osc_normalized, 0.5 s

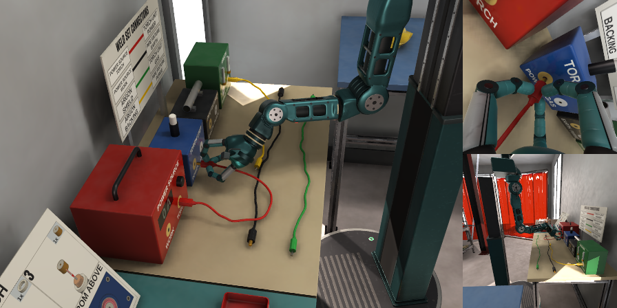R 552 24 58, 81 -27 -51, -3 -90 43, 17, tips 0 -19 136, 10 6 135, -16 9 136. Base. Camera 543 1099 943, -5 -78 -62, -99 10 -5

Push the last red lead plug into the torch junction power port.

[0.032, -0.019, -0.025, 0.005, 0.012, 0.000, 0.98, 0.000, 0.000, 0.000, 0.000, 0.000, 0.000, 0.000, 0.000, 0.000, 0.000, 0.000, 0.000]
